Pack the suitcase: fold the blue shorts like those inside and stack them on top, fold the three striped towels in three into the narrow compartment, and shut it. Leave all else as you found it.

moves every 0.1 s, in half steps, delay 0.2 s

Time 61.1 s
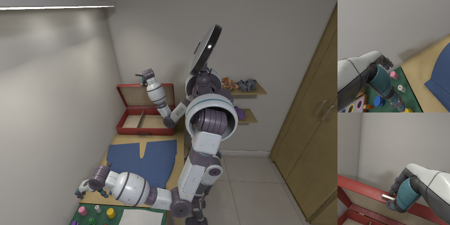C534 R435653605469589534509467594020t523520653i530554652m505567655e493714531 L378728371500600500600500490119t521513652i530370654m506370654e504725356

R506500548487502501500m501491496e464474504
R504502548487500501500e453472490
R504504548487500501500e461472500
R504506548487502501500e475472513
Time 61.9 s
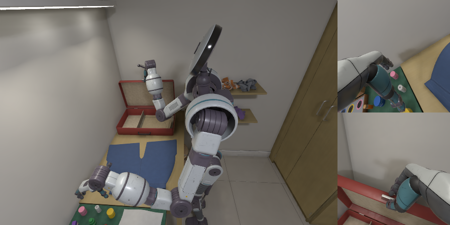C534 R437651624467593515509487599019t523520654i530553651m505567656e476699535 L378728371499600500600500490119t521513652i530370654m506370654e504725356

R503512533492502500500
R502512527494502501500
R501512515
R501512506
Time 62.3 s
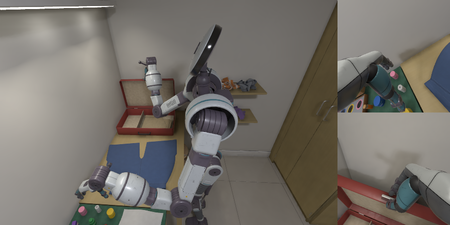C534 R438651631466594508509495599020t523520654i530553651m505567656e473694539 L378728371500600500600500490119t521513652i530370654m506370654e504725356

hold
hold
R500508502t498510499m501492497e494500488
R500502502t499503500m500497499e483492484
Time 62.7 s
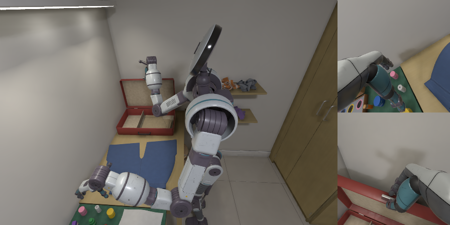C534 R438651633466594507509495600019t523520654i530553651m505567656e473694540 L378728371500600500600500490119t521513652i530370654m506370654e504725356

R500498500t500499500m500500499e479488483
R500494498i500501500m500501500e481486483
Rt500499500
R500496500500500500500i500502501m500501500
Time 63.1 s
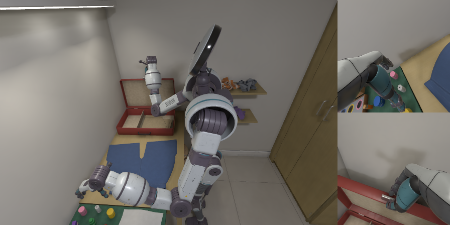C534 R438651633466594507509496599021t523519654i530553651m505568656e469692536 L378728371500600500600500490119t521513652i530370654m506370654e504725356

Rt500497500i500504501m500503500
Ri500511501m500508499
Rt499497500i501521502m500512499
Rt499496500i500526503m500516499
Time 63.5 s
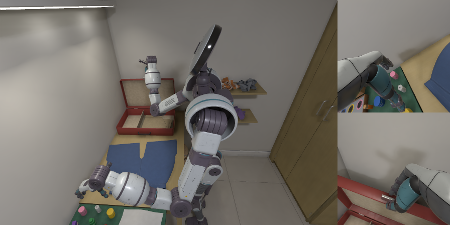C534 R438650633466594507509496599025t523517654i530555652m506570656e469691536 L378728371499600500600501490119t521513652i530370654m506370654e504725356

Rt499494500i500523502m500514500
Rt499492500i500520501m500515500
Rt499491500i500519500m500514500
Rt500491500i500516500m500513500
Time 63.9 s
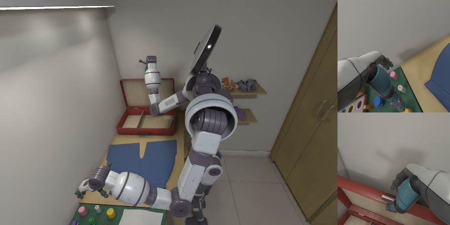C534 R438650633466594507509496599050t522513654i530581655m506586655e469691536 L378728371499600500600501490119t521513652i530370654m506370654e504725356

Rt500495500
Rt500499500
hold
Rt500503500
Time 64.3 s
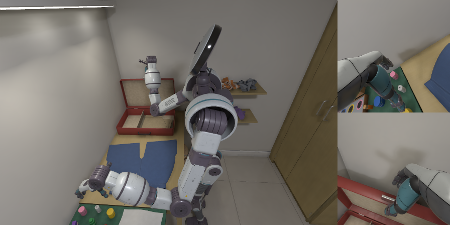C534 R438650633466594507509496599079t521503654i530602655m506602655e469691536 L378728371499600500600500490119t521513652i530370654m506370654e504725356

hold
Rt500503500
Rt500503500
Rt500504500
hold
Rt500503500
Rt500503500
Rt500503500
R500498498t500500499i500498500m500498500
R499482494t500502500i500497500m500497500
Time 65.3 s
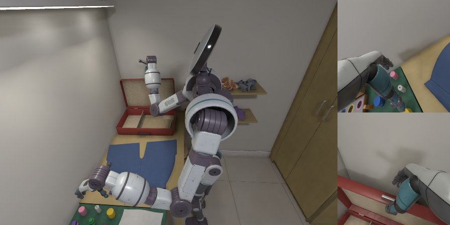C534 R438650633466594507509496599071t522511654i530602655m506602655e469691536 L378728371500600500600500490119t521513652i530370654m506370654e504725356

R499466485t500504500
R498462465503500503500t500505500
R499470440507500506500t500501500i500499500
R502488416510498508500t500504500i500497500m500498500
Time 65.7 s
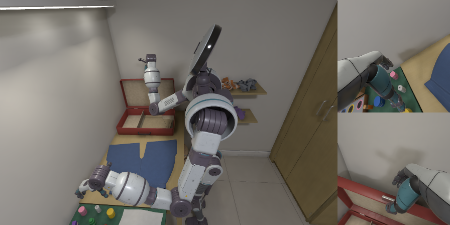C534 R438644629465593508509495599065t522514654i530599655m506600655e467689536 L378728371499600500600501490119t521513652i530370654m506370654e504725356

R507506403512498511500t499501500i500501500m500500499
R512520400514498511500i500501500
R517526407514494511500m500501500e541566419
R516528428510484502500
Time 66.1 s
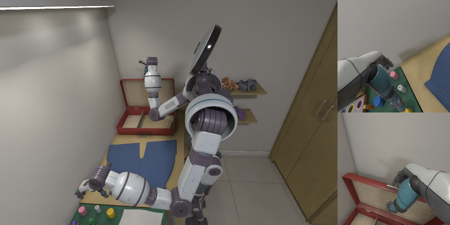C534 R438643612459590515509487599062t522517654i530598655m506599654e468695525 L378728371500600500600500490119t521513652i530370654m506370654e504725356

R513530450504474491500
R513530462501468486500
R512534464502468484500
R512534464502468484500
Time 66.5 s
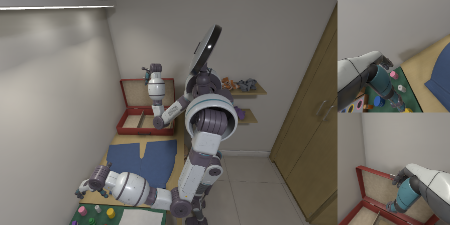C534 R442649597457589516495480598063t521516654i530599655m506600655e476706513 L378728371499600500600501490119t521513652i530370654m506370654e504725356

R512536464501466486500
R512538466501466486500
R513542468501468486500
R512544472501468486500
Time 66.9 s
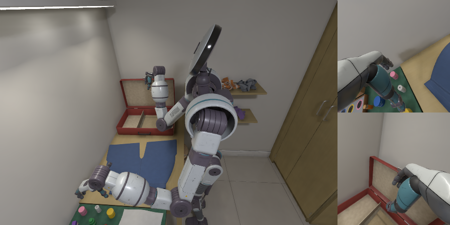C534 R445658588465594508466480592063t521516654i530599655m506600655e484713512 L378728371500600500600500490119t521513652i530370654m506370654e504725356

R512546472501468486500
R512548474501468486500
R512550476501468486500
R511554478501468486500e556530508
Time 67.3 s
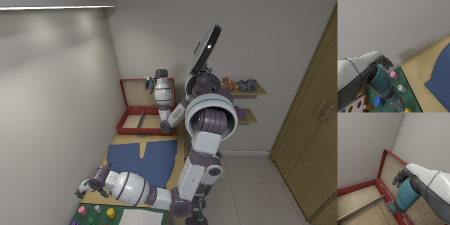C534 R448666582473596503446482582063t521516654i530599655m506600655e490717511 L378728371500600500600500490119t521513652i530370654m506370654e504725356

R512556482501468486500e581538531
R514560485501468486500e602538549
R513562487501468486500e612534556
R513564489501468486500e619528555
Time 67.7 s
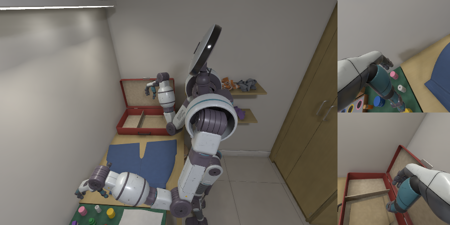C534 R451680577485599500424489564063t521516654i530599655m506600655e509726516 L378728371500600500600500490119t521513652i530370654m506370654e504725356

R512564490501468488500e619518555
R512562494500470490500e608512549
R511556496500476492500e591506541
R507542497501482494500e560502524
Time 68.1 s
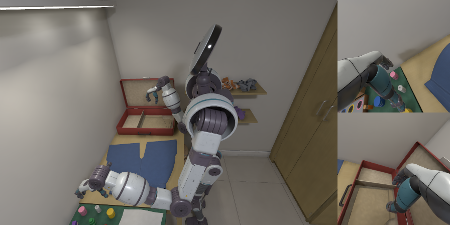C534 R454694575496600500410497544063t521516654i530599655m506600655e534731528 L378728371500600500600500490119t521513652i530370654m506370654e504725356

R504528499501488496500e533500507
R502514500498494498500e513500499
R500506500
hold
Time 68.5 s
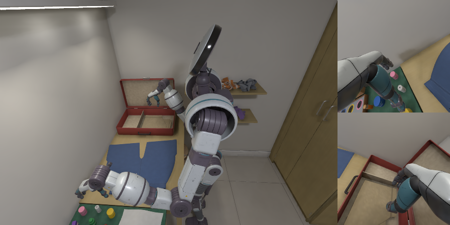C534 R456700574500600500406500535063t521516653i530599655m506600655e543731531 L378727371499600500600501490119t521513652i530370654m506370654e504725356

hold
R492500490502492500500t500502500i500498500m500498500 L502500502500504500500t500499500i500501500m500502500
R482502480502486500500t500505500i500495500m500495500 L501500506500508500500t500495501i500505501m500505500
R471504467502480500500t500501500i500499500m500499500e503496515 L502502509500512500500t500492501i500508501m500508500
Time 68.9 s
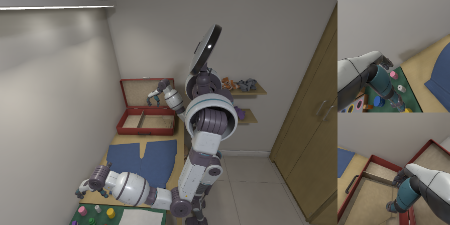C534 R455701573500600500406500533062t521516653i530599655m506599655e543731531 L378728371500600500599500489119t521513652i530371654m506370654e504725355

R464504459502474500500t500507499i500496499m500498499e518490537 L503502513500516500500t500490501i500510501m500510500
R460508452502468500500t500501500i500498500m500498500e514490536 L503502515500518500500t500490500i500510500m500511500
R458510450502466500500t500502500i500498500m500499500e496494518 L503500515500520500500t500489500i500510500m500511500
R456514449502466500500t501507499i500495500m500496500 L503504515502520500500t500489500i500510500m500511500
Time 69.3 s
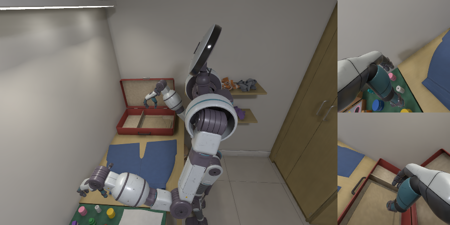C534 R447702565500600503401499514053t521522653i530595654m506596654e545729537 L379728374499600499598500478100t522502653i530383655m506381654e504724353

R452512448502466502500t500501500i500499500m500499500 L503504515502520500500t500489500i500510500m500511500
R452512448503466503500t500499500i500501500 L502506517500520498500t500489500i500511500m500511500
R452516450504466501500 L504504517500520500500t500489500i500510500m500511500
R452518450502466500500 L504504517502520500500t500490500i500510500m500510500
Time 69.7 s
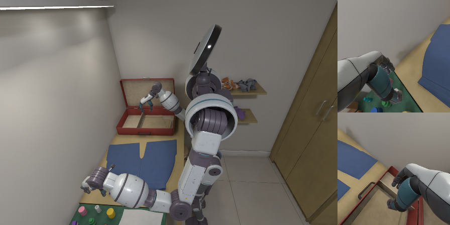C534 R439704555499600505400499492048t522525653i530592654m506594654e542728538 L380729377499600499594500465076t522491653i530394655m506394654e504723351

R452516450502466500500e469496501 L504508517502520498500t500496500i500503500m500502500
R451516452502466502500e466494498 L502508517502520498500t500502500i500501500m500501500
R449518452502466502500e467494501 L502510517500520500500t500501500i500502500m500502500
R449520452502466502500e467492503 L504510517500520500500t500497500
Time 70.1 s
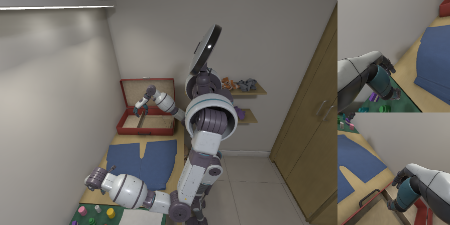C534 R427708543497600507407500463052t521522653i530594654m506594654e534727540 L381731381500600500586500449058t522481653i530403655m506402655e503722349

R451522452501466504500e467492501 L506510518502520500500t500490499i500507499m500503499
R449520452503466507500e470494497 L504508517502520500500t500499500i500501500m500501500
R449522452503466507500 L504510517500520500500t500499500i500501500
R448524449503466507500 L504510517500520500500i500498500
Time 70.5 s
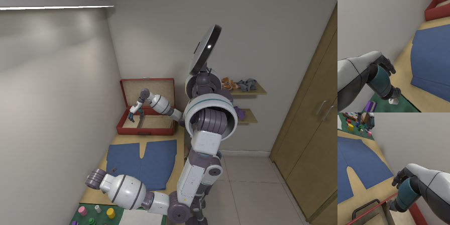C534 R416713532493599508420499441052t521522653i530594654m506594654e527725541 L382733385500600500577500437049t522476653i530408654m506406654e502721347

R448528449501466506500 L506512518500520498500
R447530451500468508500 L504512517502518498500
R447530453502468509500e462494487 L504510519502518500500
R447532453502466509500e458492485 L504514519500520500500
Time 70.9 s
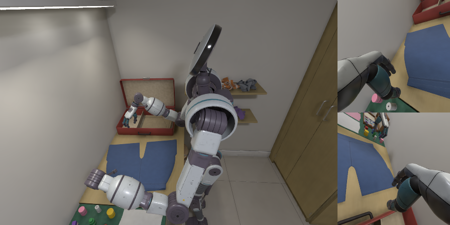C534 R405718523487599508435497424052t521522653i530594654m506594654e521723540 L383735388500600499568500427052t522478653i530406654m506405654e501720347

R445534453503466507500 L504516519500520500500
R442536456503468507500 L504518519502520500500
R443540461501468506500 L506526520502520498500
R445540463500466508500 L506528520502520500500
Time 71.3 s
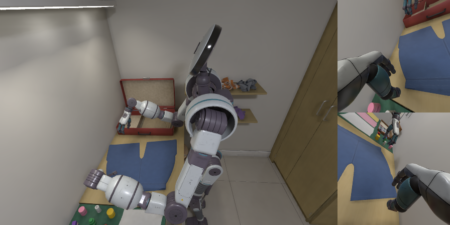C534 R391726511480598506459497409052t521522653i530594654m506594654e509720538 L384738393499600500555500417052t522478653i530406654m506405654e498719346

R444542465502466509500 L506528520502520500500
R443546469503468507500 L506532520502520500500
R441550472501470506500 L504534519502520500500
R437558478499474506500e445476473 L505536522502520500500e493502515
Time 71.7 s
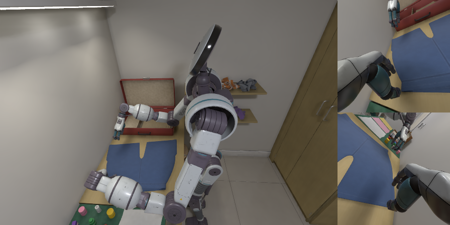C534 R378736503474597501484497401052t521522653i530594654m506594654e498715536 L385745398499600501542501409052t522478653i530406654m506405654e497719347

R436566482499480506500 L505538522500520500500
R444564485497484505500 L506534520500518500500
R453556491499486504500 L503528513500514500500
R466542495499490504500 L504522511502510500500
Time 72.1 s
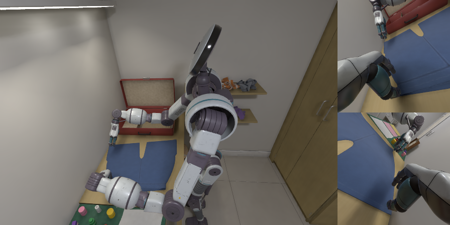C534 R366748499471596495499495400052t521522653i530594654m506594654e488711531 L386752402499600501529501404052t522478653i530406654m506405654e496719349

R477530495499494504500 L503516507502508500500
R486524499 L503514505
R491520502 L502516502
R498518502 L500518500
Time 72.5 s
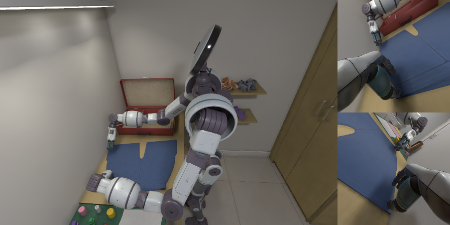C534 R359757497470595492507494400052t521522653i530594654m506594654e479705527 L386757404499600502522502402052t522478653i530406654m506405654e495719350

R500514500 L500516500
R500510500 L500510500
R500508500 L500508500
R500506500 L500506500
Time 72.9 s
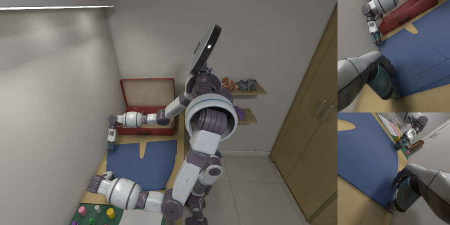C534 R358760498469595492506494400052t521522653i530594654m506594654e479705527 L386760404499600502522502402052t522478653i530406654m506405654e496720351

R500504500 L502506500
hold
L500502500
Lt500501500
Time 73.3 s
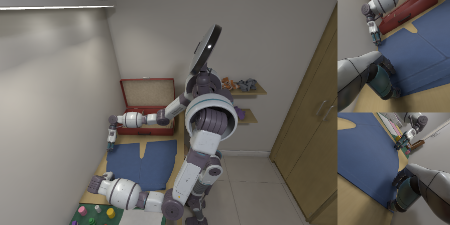C534 R358761498469595493506494400052t521522653i530594654m506594654e479705526 L387761404499600502522502402052t521478653i530406654m506405654e496720351

hold
R500502500
R500504500 L500506500
R500508500 L498508500
L500508500
hold
Rt502499500 L498508500t501501501
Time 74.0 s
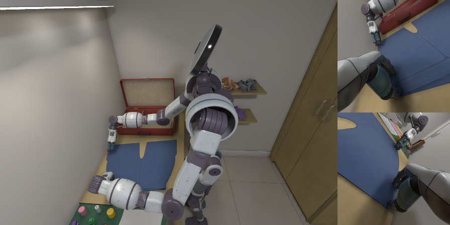C534 R359761498469595493506495400052t520522653i530594654m506594654e479705526 L387762404499600501522501402052t521478653i530406654m506405654e496720351

hold
Rt502501500i500499500m500498500 Lt501499501i500501500m500502500
R498504498t502504500i500496500m500495500 L498506502t500496500i500505500m500505500
R497504495 L497506503t500495500
R497504493i500496500m500495500 L497506505i500504500m500505500
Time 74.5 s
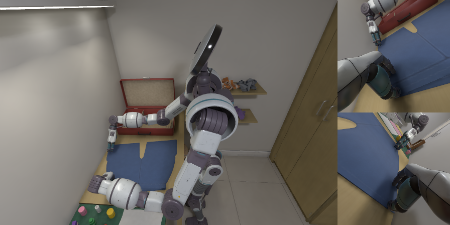C534 R359761497469595493506495400052t520522653i530594654m506593654e479706526 L387761404499600501522501402050t521477653i530406654m506406654e495720351

R497504493t501504500i500495500m500495500 L496506507t500495500i500505500m500505500
R499504494m500495500 L498506510t500494500m500505500
R499504494t501504500i500496500m500495500 L498506508i500505500m500505500
R497504493t501504500i500495500m500495500 L496506507t501493500i500505500m500505500
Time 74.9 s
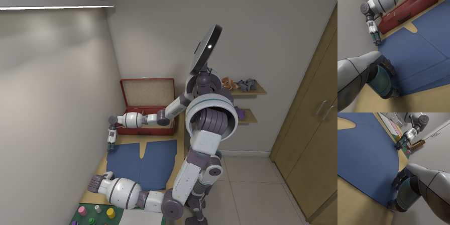C534 R359761496469595493506495400043t520524653i530589654m506586654e479706526 L386761405499600501522501402043t521476654i530412655m506413654e495720351

R497504493t501504500m500495500 L496506507t501498499i500505500m500505500
R499504494t501504500i500495500m500495500 L496508507i500505500m500505500
R499504494t501504500i500495500m500495500 L498506508i500505500m500505500
R499506494t501505500i500495500m500495500 L498506508i500506500m500505500
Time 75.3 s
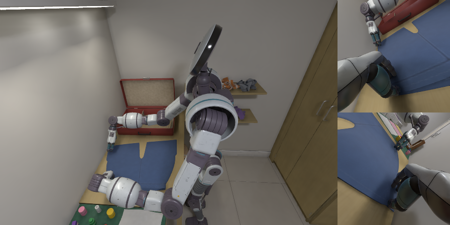C534 R359761495469595493506494400036t520527653i529585655m506581654e479706525 L386761406499600501522501402035t521473654i530417655m506418655e495720352

R499504496i500495500m500495500 L496506507t500499500i500506500m500505500
R499506496t501505500i500495500m500495500 L497506505i500506500m500505500
R499506494t501505500i500495500m500495500 L497506505i500506500m500505500
R499506494t501505500i500495500m500495500 L497506505i500507500m500505500
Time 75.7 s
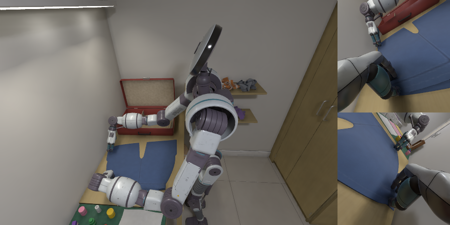C534 R359761494469595493506494400025t521531653i529579655m506574654e479706525 L386762408499600501522501402030t521475653i530424655m506425655e494720353

R499506496t500505500i500495500m500495500 L497506505i500507499m500505500
R499506496t500505500i500495500m500495500 L497506505i500508499m500505500
R499506496t500505500i500494500m500495500 L496506507i500508499m500505500
R499506496t500505500i500494500m500495500 L496506507m500506500
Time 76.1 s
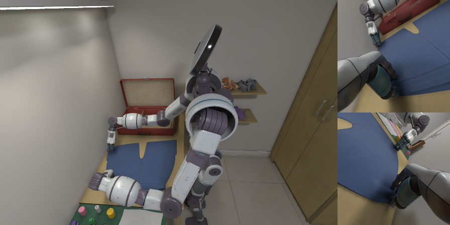C534 R359761492469595492506494400014t521536653i529573655m506568655e479706524 L386761409499600501522501402025t521476653i530430655m506431655e494720354

R499506496t500506500i501494500m500494500 L497506505i500507499m500506500
Rt500506500i501493500 Lt500495500i500503500m500501500
Rt500507499i500493499 Lt501484498i500508497m500503498
Rt500508499 Lt502473495i499514494m500506496
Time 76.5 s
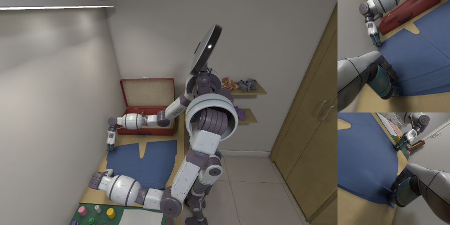C534 R359761491469595492506494400004t521540654i530567655m506563655e479707523 L385761410499600501522501402018t521476653i530437655m506437655e494720354

Rt501509498i499493498m500497498 Lt503467491i499518492m501510495
Rt502519494i499487495m501494496 Li499516493
Rt503529490i499480492m501491495 Lt504474492m500507497
Rt504531488i499479491m501490495
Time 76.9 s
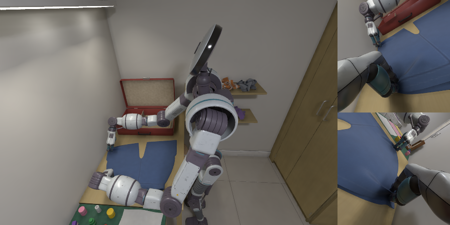C534 R359761491469595492506494400001t521542654i529565656m505561655e479707523 L385762410499600501522501402000t520464652i528445652m507442652e494720354

Lt504474493m500505498
R500506502 Lt504474492
Lt504473492
hold
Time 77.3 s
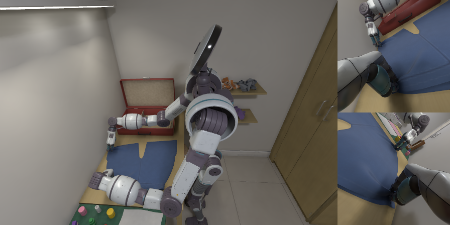C534 R359761491469595492506494400000t520543654i532562655m505561655e479707523 L385762410499600502522502402000t520463652i528443653m506443652e494720354

R502502502 L500502500
R503494503 L500494500
R504480501500500502500 L502486500500500502500
R506466501499502504500t504527490i496484493m502492496 L504474501499502504500
R512458503501502504500t503520493i497488495m502494497 L508468500499502506500
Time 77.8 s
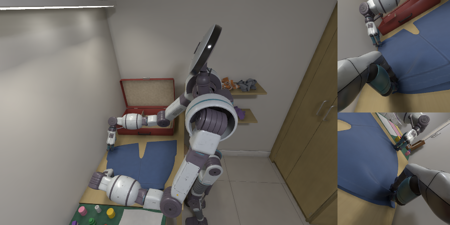C534 R359760491469595492506494400000t520544654i532562655m505561655e481708524 L385761410499600502522502402000t520462652i528442653m506443653e494720354

R516456502501500506500t503517495i499490496m501495497 L508468500499500506500e511502496
R518458500499500506500 L510470500498500508500e513504497
R518458500499500506500t503520494i499487495m500494497 L514468501498502510500e514504491
R520458500500500508500t503522492i499486494m501493496 L516468500498502510500
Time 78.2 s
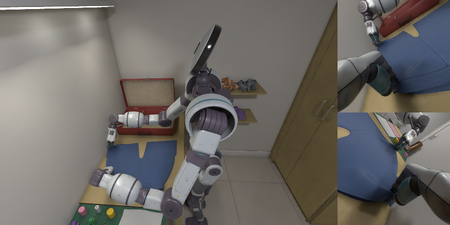C534 R362750491465593493506495400000t520543654i530563655m506561655e485710527 L387754411494600501521502402000t520461652i528442653m506443653e496720352

R522460501500500508500t503525491i499484493m501492496 L516470500498502510500
R522462501501500506500t504527490i499482492m501491495 L516472500498502510500
R522468501499500506500t504529489i497481492e520512502 L516476502498502508500
R518474502499500504500 L514482501499502506500
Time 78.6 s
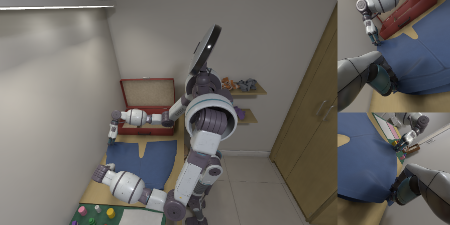C534 R365741492460591493506495400000t521544654i531562655m506561655e490712529 L389747411487599499520502402000t520461652i528442653m506443653e499721350

R512482501500500502500t503527490i495485493 L510486500499502506500
R506490499500500502500t503524491i496487494m500492496 L506492499
Rt503517494i497491496m500495497
Rt503515496i499491497m500496498
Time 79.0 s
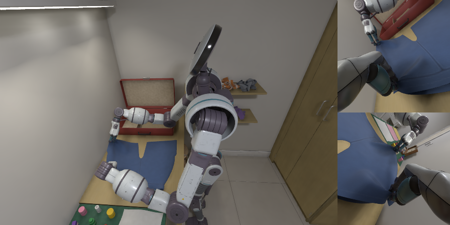C534 R369735492457590493506495400000t520544654i532560654m506561654e493714530 L392742411481598498518502402000t520461652i528442653m506443653e502721348

hold
hold
hold
hold
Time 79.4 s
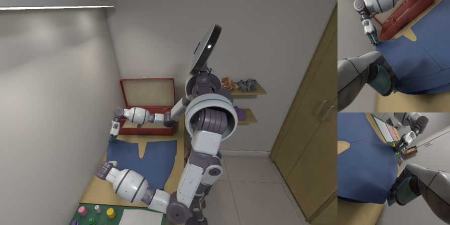C534 R369735492456590493506495400000t519544654i529563655m505561654e494714530 L392742411481598498518502402000t520461652i528442653m506443653e502721347

Ri500490496
R502500500 L502500500
R506490501 L506494501500500502500
R512478501501500504500 L510488500499500506500
R520466500501500506500 L515480499498502510500
R529460500501500506500 L520474500497502512500
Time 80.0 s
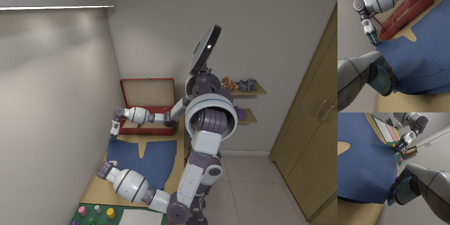C534 R370732492455589493506495400000t520544654i530563655m505561654e495715531 L393741411479598498518502402000t520461652i528442653m506443653e504721347

R533454501500500508500t503516495i499489496m501495498 L522472501497502514500
R536452502498500508500 L524474501497504514500
R542454503498502510500t503519494i498487495m501494497 L526476502497504516500e531506491
R545458502500500510500t503522492i498486494m501493496e539518509 L526478502497504516500
